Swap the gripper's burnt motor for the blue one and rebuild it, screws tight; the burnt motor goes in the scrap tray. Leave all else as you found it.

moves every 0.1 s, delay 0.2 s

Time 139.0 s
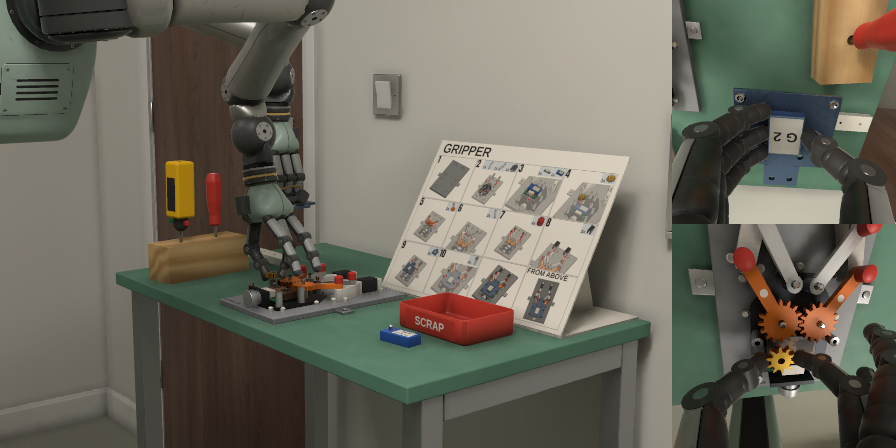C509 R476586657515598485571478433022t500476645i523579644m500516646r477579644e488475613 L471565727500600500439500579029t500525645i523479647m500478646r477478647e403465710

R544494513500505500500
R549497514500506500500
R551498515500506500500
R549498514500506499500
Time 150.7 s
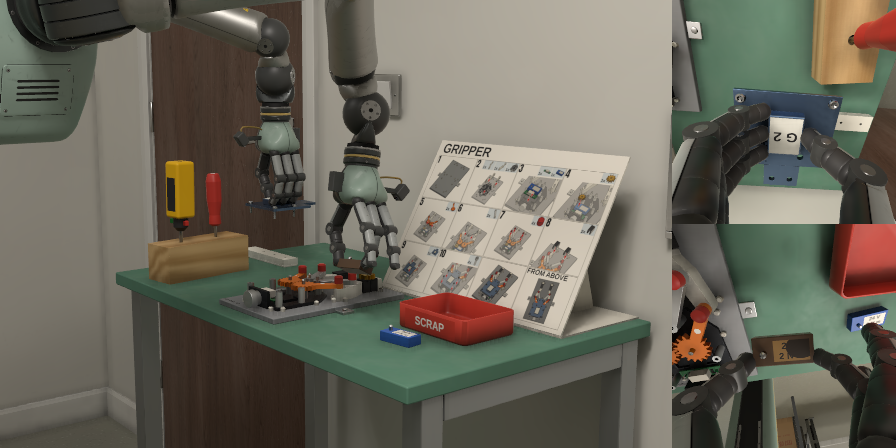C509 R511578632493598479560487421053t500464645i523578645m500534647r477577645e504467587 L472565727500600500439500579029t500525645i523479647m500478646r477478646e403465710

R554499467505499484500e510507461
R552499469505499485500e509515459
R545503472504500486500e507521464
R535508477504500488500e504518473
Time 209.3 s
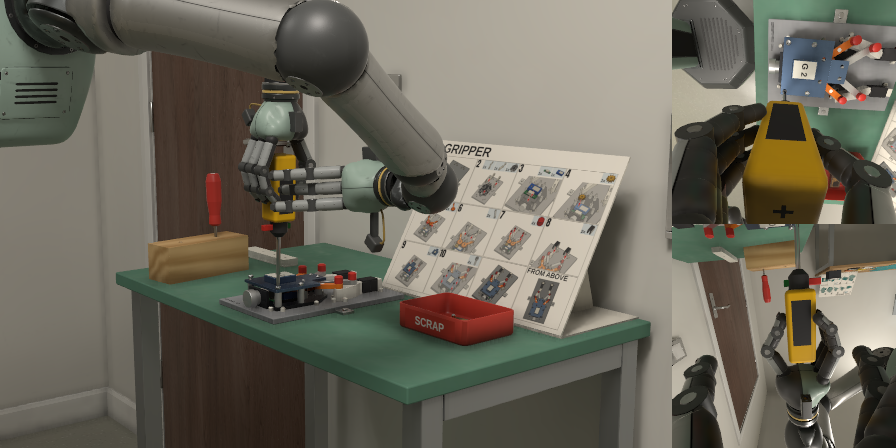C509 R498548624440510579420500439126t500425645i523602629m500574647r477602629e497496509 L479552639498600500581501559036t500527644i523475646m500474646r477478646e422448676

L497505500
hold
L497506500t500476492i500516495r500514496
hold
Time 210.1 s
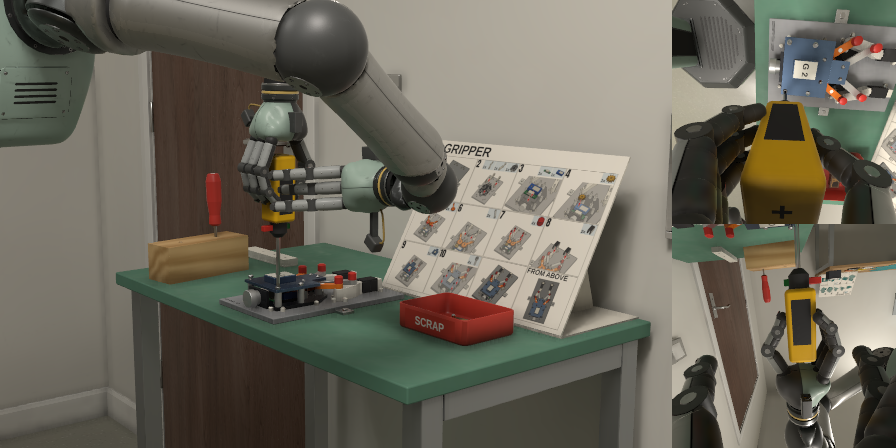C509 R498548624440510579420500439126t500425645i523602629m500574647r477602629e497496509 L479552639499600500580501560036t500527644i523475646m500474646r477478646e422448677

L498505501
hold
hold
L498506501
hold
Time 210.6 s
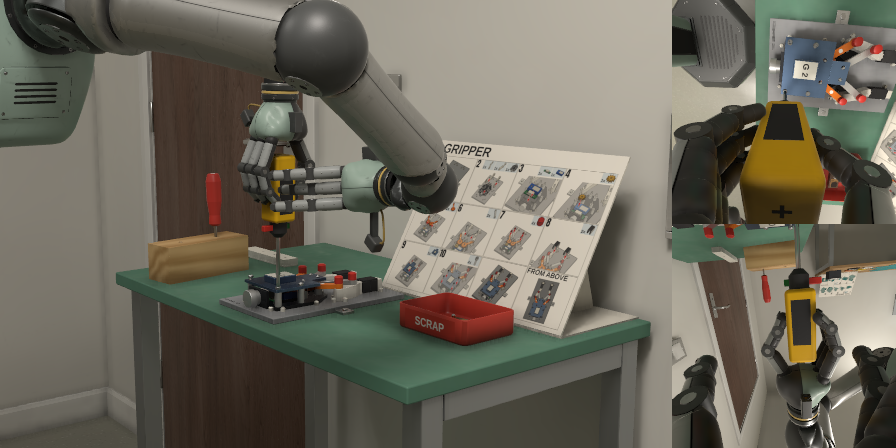C509 R498548624440510579420500439126t500425645i523602629m500574647r477602629e497497509 L479552639499600500580501561036t500527644i523475646m500474646r477479646e422448677

hold
hold
L497505501
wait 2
L497505501500499500500
L497504501500496500500
L497503500500493500500
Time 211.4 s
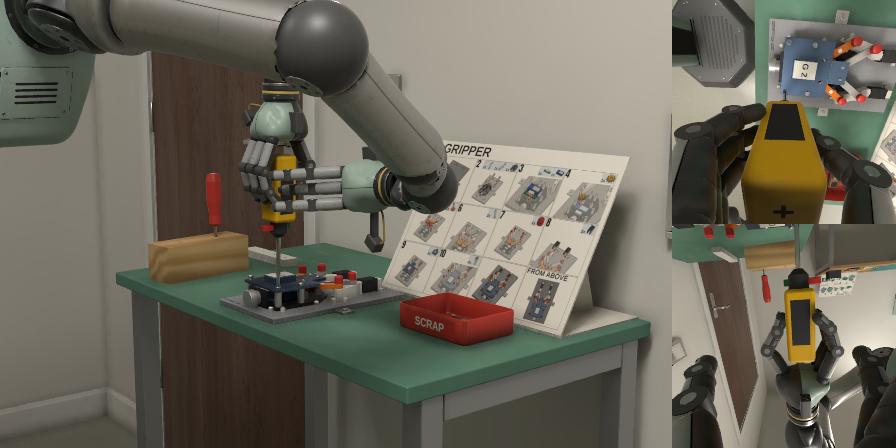C509 R498548624440510579420500439126t500425645i523602629m500574647r477602629e497496509 L479552639499600500579501561036t500527644i523475646m500474646r477479646e422448677

L497501500500492501500
L497494500500495501500
L497487501500498500500
L495482504500500500500
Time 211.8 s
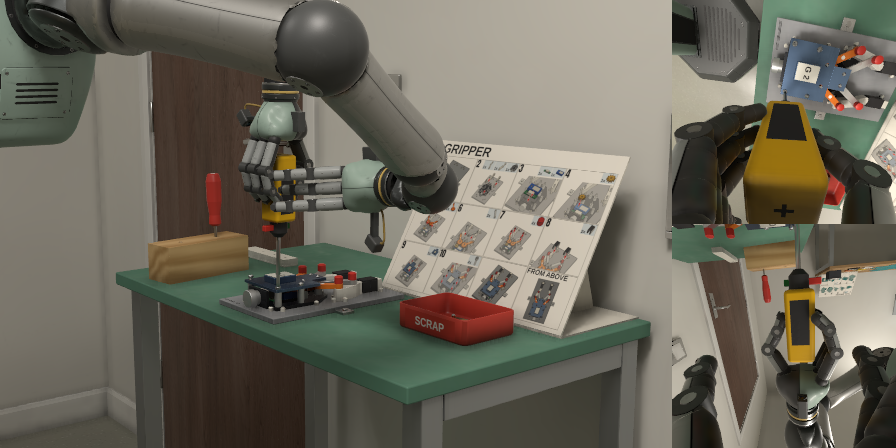C509 R498548624440510579420499439126t500425645i523602629m500574647r477602629e497496509 L479552640498600500572502569036t500528644i523475645m500474646r477478646e422449678

L490482511500502500500
L482489522500505500500
L476495531500507500500
L475500533500507500500
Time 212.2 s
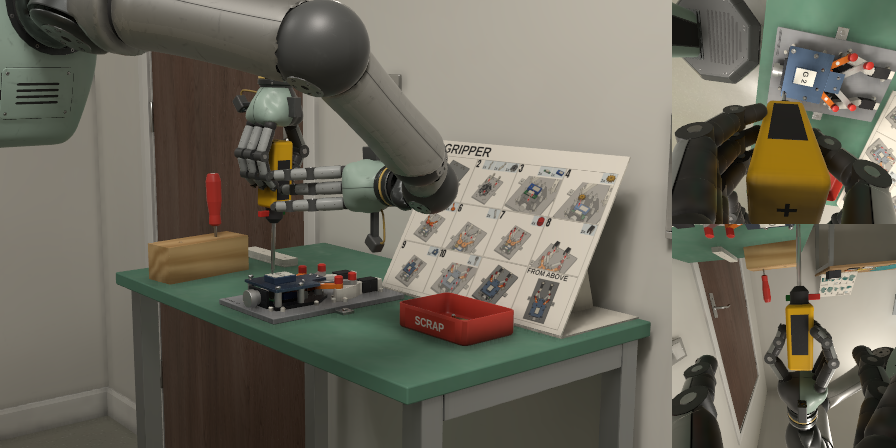C509 R498548624440510579420499439126t500425645i523602629m500574647r477602629e497496509 L478546642498600500573502568036t500528645i523476645m500474646r477479646e419446680

L477502531500507500500e482495523
L484505520e489498514
L492506508500502500500
L497504502
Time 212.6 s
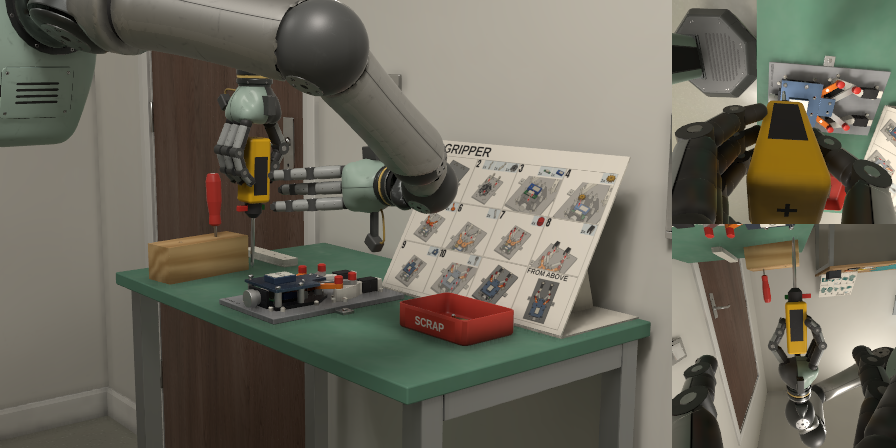C509 R498548624440511579420499439126t500425645i523602629m500574647r477602629e497496509 L467547656498600500580501560036t500528645i523476645m500474646r477479646e411443692

hold
hold
hold
hold
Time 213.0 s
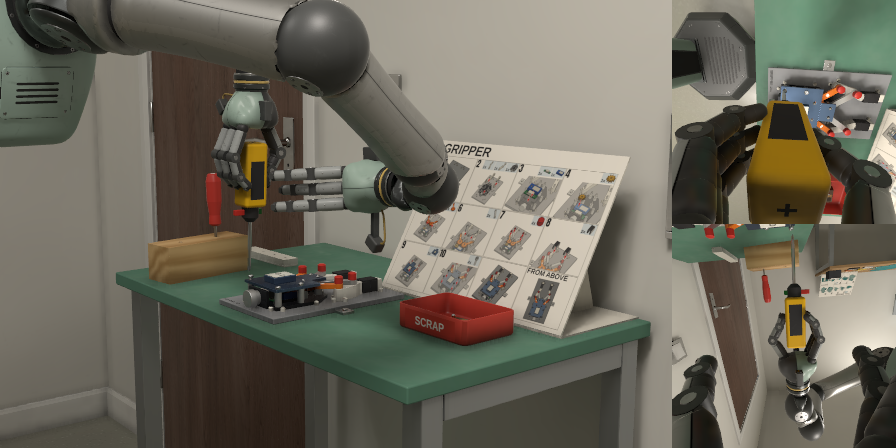C509 R498548624440510579420499439126t500425645i523602629m500574647r477602629e497496509 L466548657498600500581501559036t500528645i523476645m500474646r477479646e410443693

hold
L498501499500500499500
L498505499500500498500
L498508499
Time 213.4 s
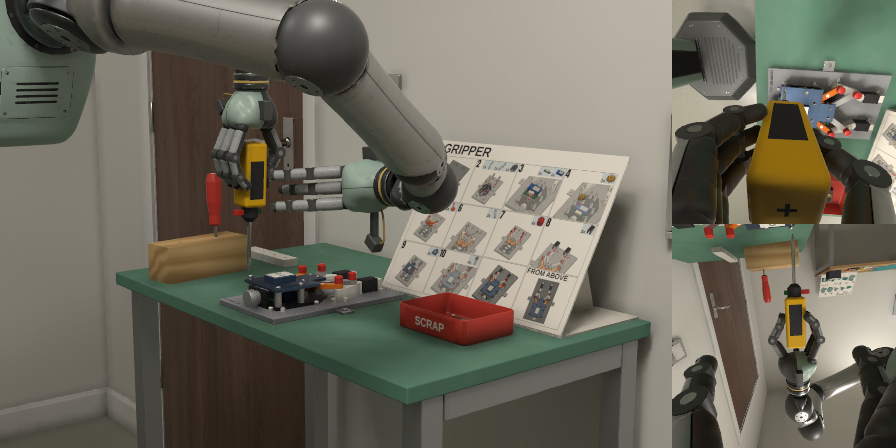C509 R498548624440510579420499439126t500425645i523602629m500574647r477602629e497496509 L466548657498600500581501559036t500528645i523476645m500474646r477479646e410443693

L498507499
L498506499
L498507500
L497506501
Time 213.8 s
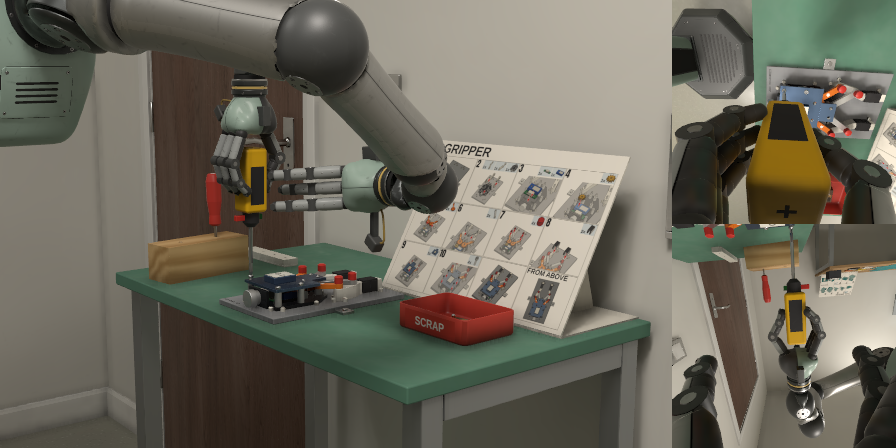C509 R498548624440510579420500439126t500425645i523602629m500574647r477602629e497496509 L466551657500600500581500559036t500528645i523476645m500474646r477479646e410445694

L497505501500500500500
hold
hold
L497505501
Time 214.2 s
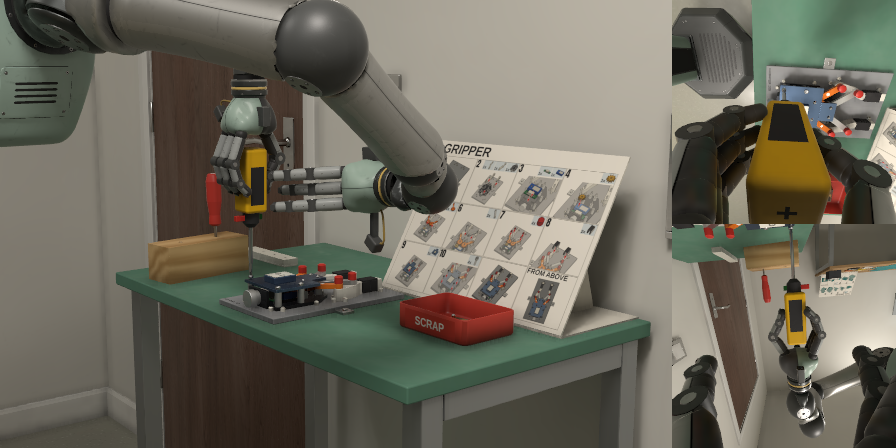C509 R498548624440510579420500439126t500425645i523602629m500574647r477602629e497496509 L466551657501600500581499559036t500528645i523476645m500475646r477479646e410445694

hold
hold
L498505501
hold
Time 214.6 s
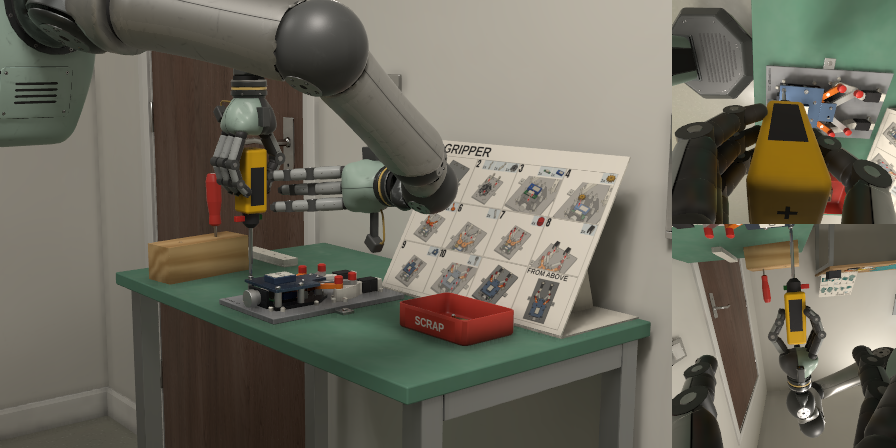C509 R498548624440510579420500439126t500425645i523602629m500574647r477602629e497496509 L466551657501600500581499559036t500528645i523476645m500475646r477479646e410445694

L497505500
hold
L497505501
hold
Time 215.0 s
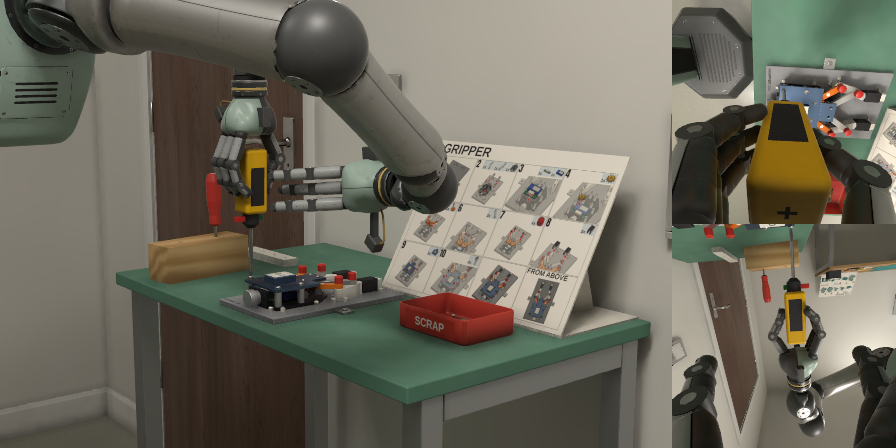C509 R498548624440510579420500439126t500425645i523602629m500574647r477602629e497496509 L466551657501600500581499559036t500528645i523476645m500475646r477479646e410445694

hold
hold
L498505500
hold
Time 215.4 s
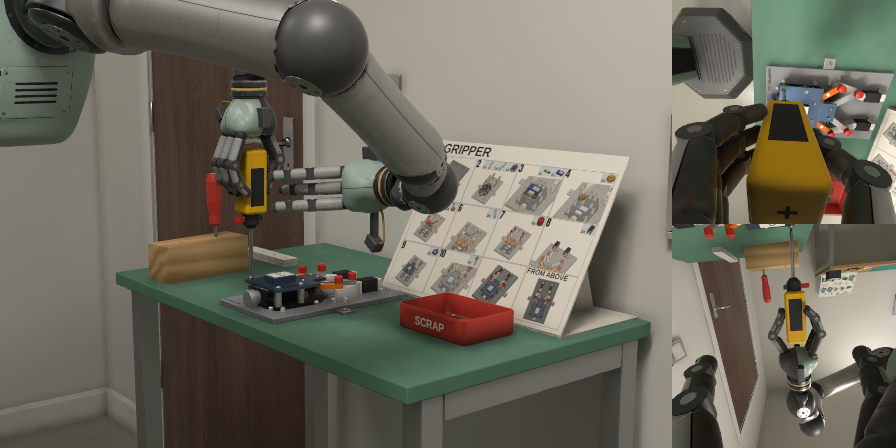C509 R498548624440510579420500439126t500425645i523602629m500574647r477602629e497496509 L466551657501600500581499559036t500528645i523476645m500475646r477479646e410445694

L497505501
L497505501
hold
hold
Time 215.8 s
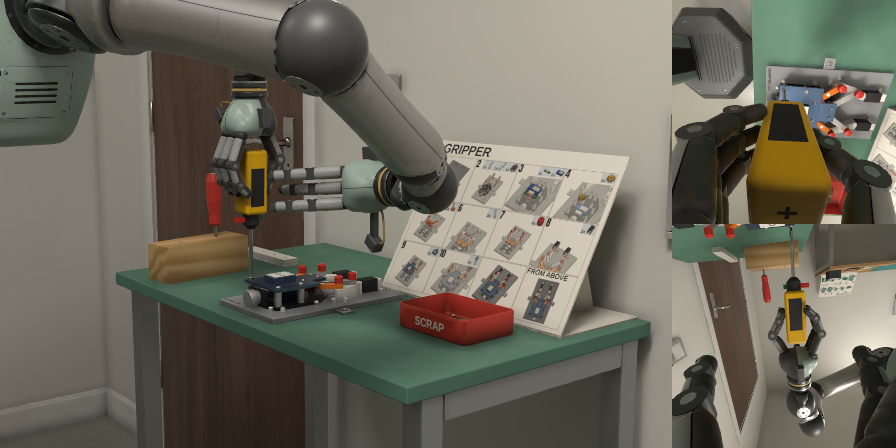C509 R498548624440510579420500439126t500425645i523602629m500574647r477602629e497496509 L466552657501600500581499559036t500528645i523476645m500475646r477479646e410445694

L497506501
hold
L497505501
hold
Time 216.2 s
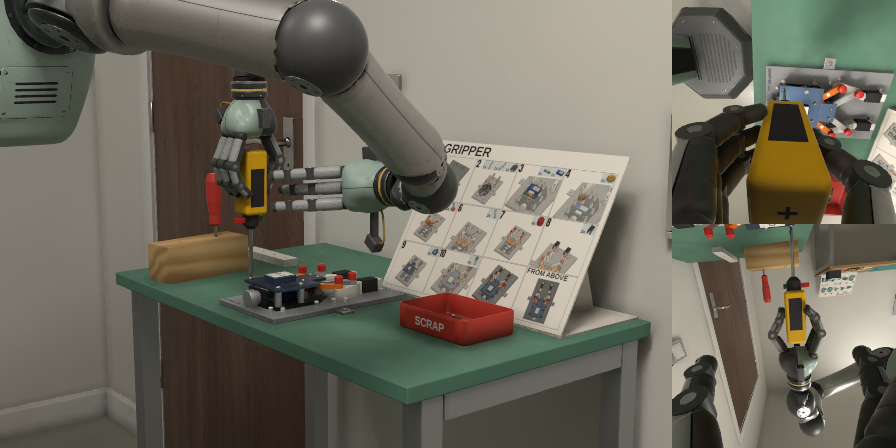C509 R498548624440510579420500439126t500425645i523602629m500574647r477602629e497496509 L466552657501600500581499559036t500528645i523476645m500475646r477479646e410445694

hold
hold
L498505500
L498505500
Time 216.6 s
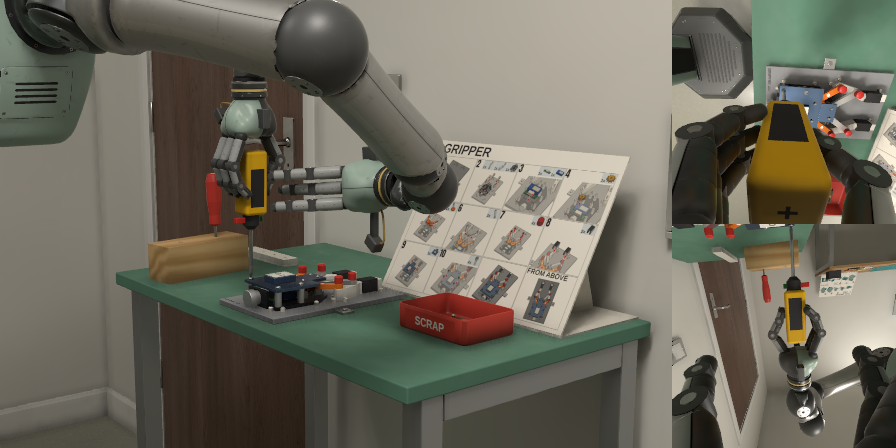C509 R498548624440510579420499439126t500425645i523602629m500574647r477602629e497496509 L466552657501600500581499559036t500528645i523476645m500475646r477479646e410445694

hold
Lt500474491i500514496m500515496
hold
hold
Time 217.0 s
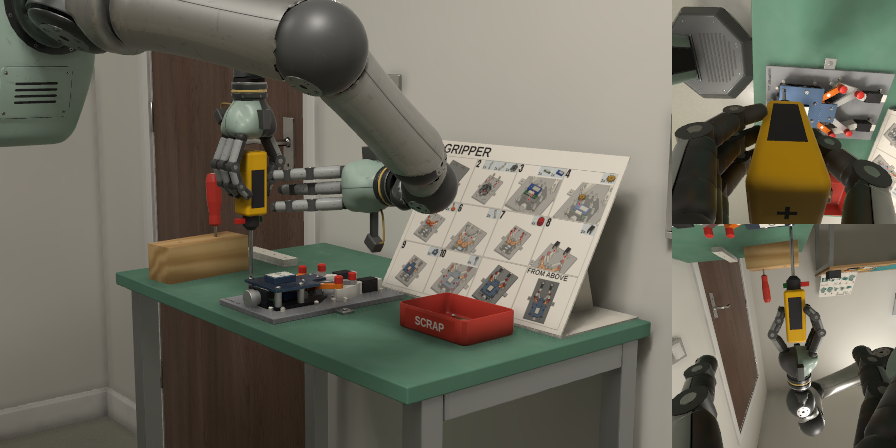C509 R498548624440510579420500439126t500425645i523602629m500574647r477602629e497496509 L466552657501600500580499560036t500528645i523476645m500475646r477479646e410446694

hold
L498506502
L498506502
L498505502
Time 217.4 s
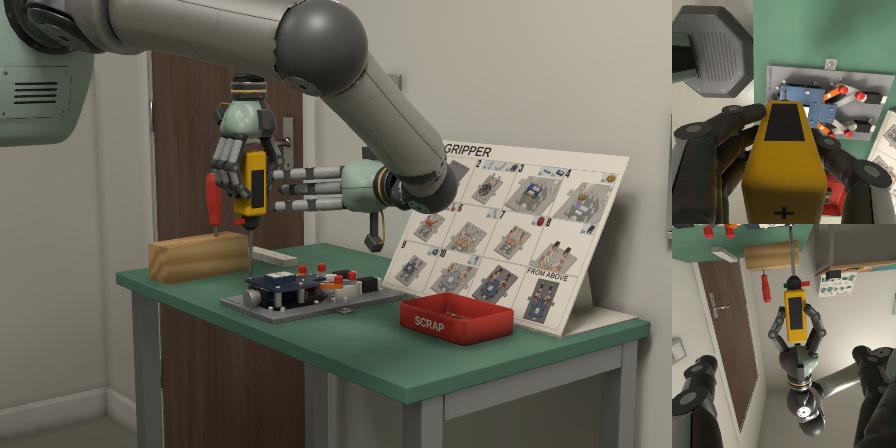C509 R498548624440510579420500439126t500425645i523602629m500574647r477602629e497496509 L466552656501600500579499561036t500528644i523475645m500474646r477479646e410446694

hold
hold
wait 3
L498505501500499500500
L498504501501495500500
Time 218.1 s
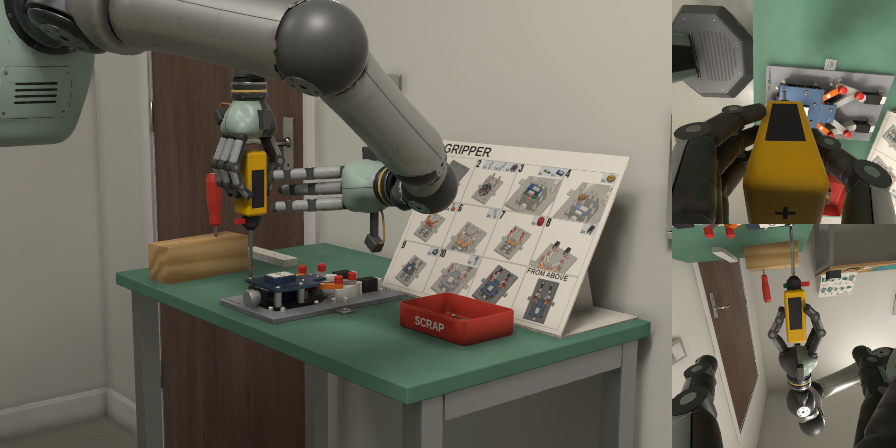C509 R498548624440510579420500439126t500425645i523602629m500574647r477602629e497496509 L466552657501600500579499561036t500528644i523475645m500474646r477479646e410446694

L498502501501493501500
L498500500500492501500
L497491500500495500500
L496482502500497500500
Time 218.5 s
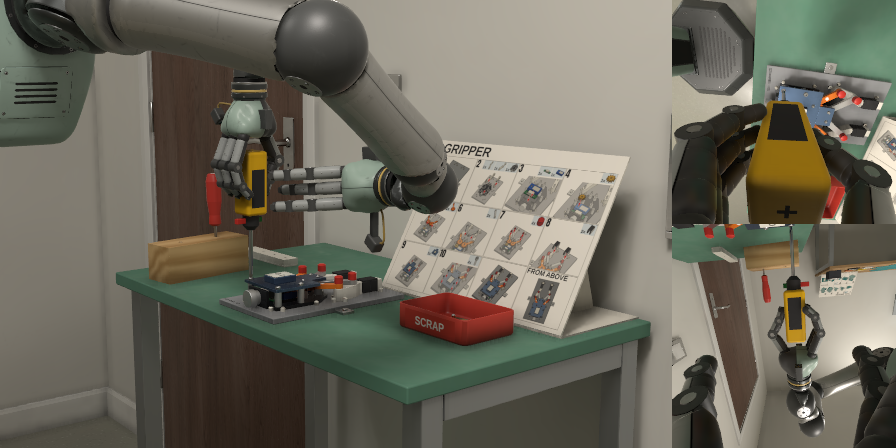C509 R498548624440510579420499439126t500425645i523602629m500574647r477602629e497496509 L466552657500600501575499567036t500528645i523475645m500474646r477479646e411446694

L492479509500492499500
L486483518500485499500
L478488529500478500500
L474492537500472500500e472499526
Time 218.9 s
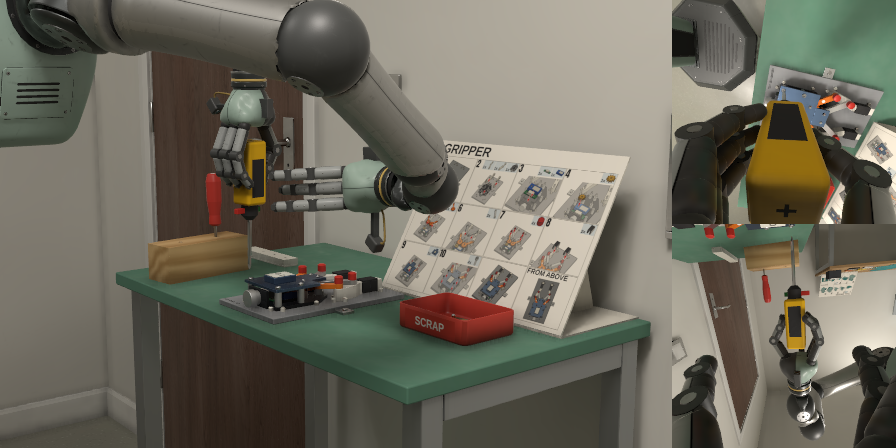C509 R498548624440510579420499439126t500425645i523602629m500574647r477602629e497496509 L466548658500600500570500572036t500528645i523476645m500474646r477479646e408444696

L473494540500470500500e469500526
L472493540500469500500e467503526
L472493539500469501500e466504524
L472493539500469501500e466503521
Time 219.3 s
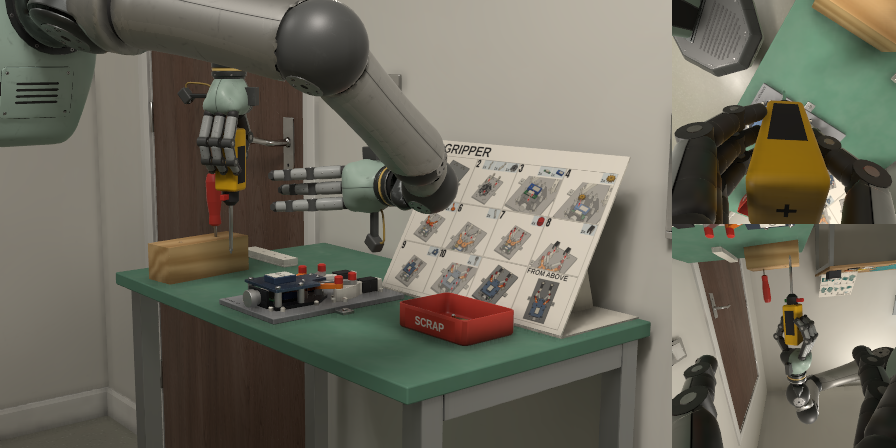C509 R498548624440510579420499439126t500425645i523602629m500574647r477602629e497496509 L455543673501600500535499594036t500528645i523476645m500474646r477479646e395443708

L472494539500469500500e465504519
L472494539501469500500e465504517
L472494539501469501500e466499512
L473493539500469500500e466494507
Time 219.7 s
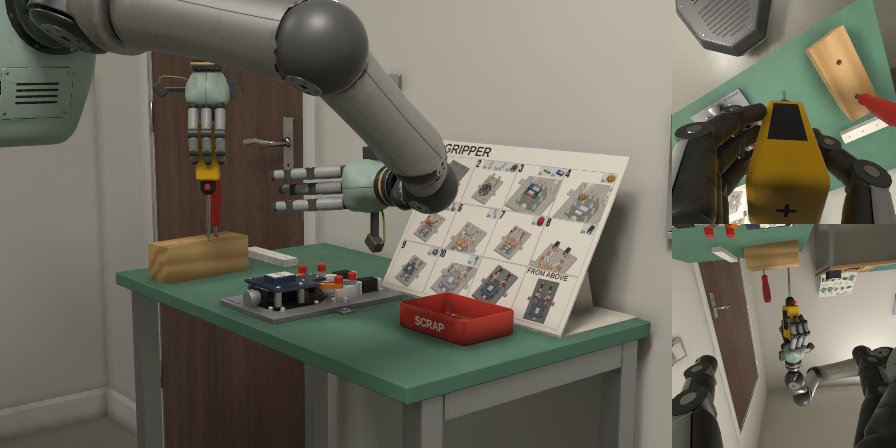C509 R498548624440510579420499439126t500425645i523602629m500574647r477602629e497496509 L443541690500600500488500599036t500528645i523476645m500474646r477479646e378445718

L474495537500471500500e468499507
L476498534501474500500e473505508
L484503523501482500500e485507506
L492507510500492500500e496506503
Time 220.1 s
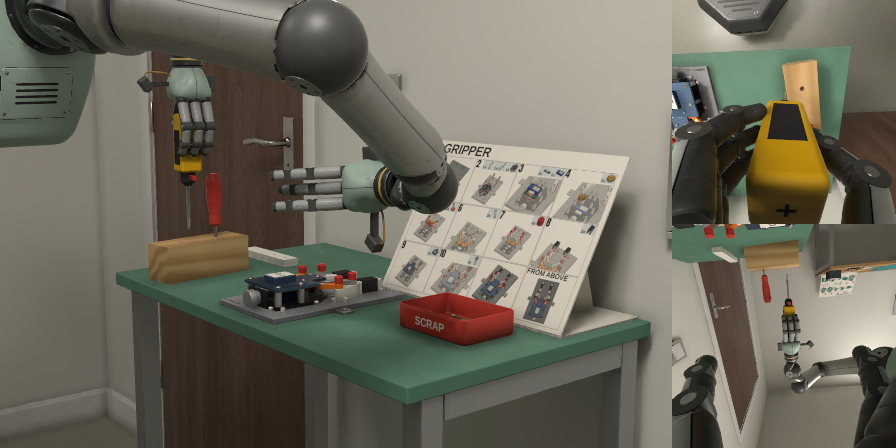C509 R498548624440510579420499439126t500425645i523602629m500574647r477602629e497497509 L431539707500600500445500583036t500528645i523476645m500474646r477479646e362444722

L496505503500497501500
L499500500
hold
hold
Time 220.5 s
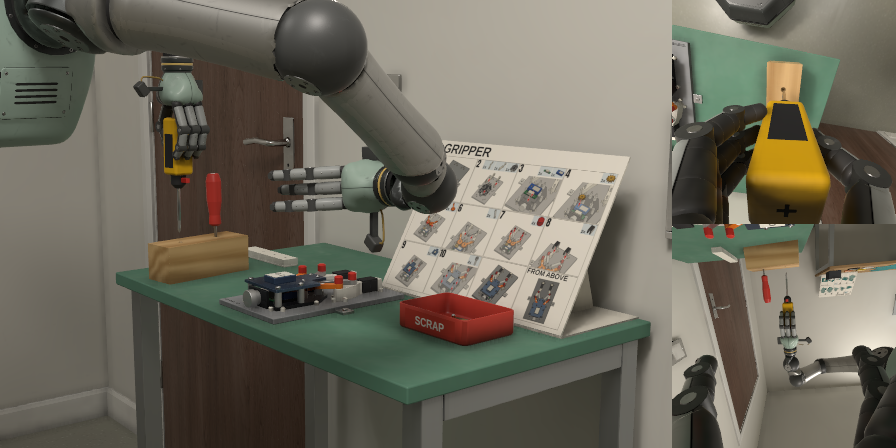C509 R498548624440511579420499439126t500425645i523602629m500574647r477602629e497497509 L427541714500600500431500572036t500528645i523476645m500474646r477479646e357447724

L498503499500501499500
L498509499
L498515499
L499519499
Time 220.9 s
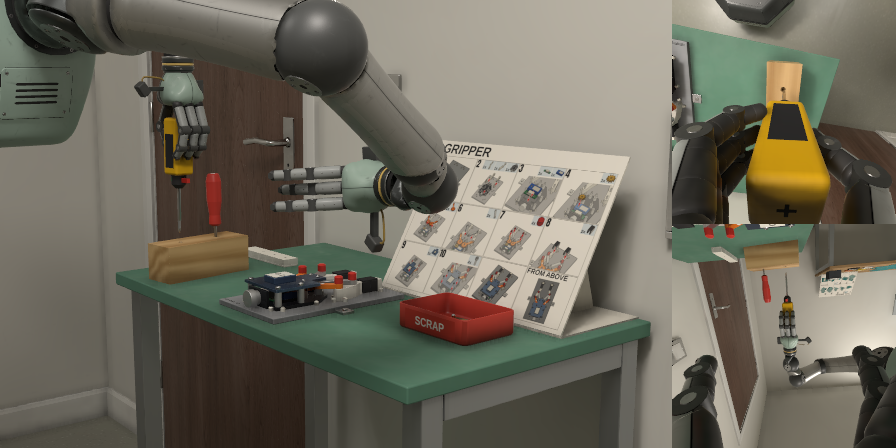C509 R498548624440510579420499439126t500425645i523602629m500574647r477602629e497496509 L427542714500600500431500572036t500528645i523476645m500474646r477479646e357447724

L500524499
L499525499
L496531499t500473489i500513497m500514496
L494538500e509516504
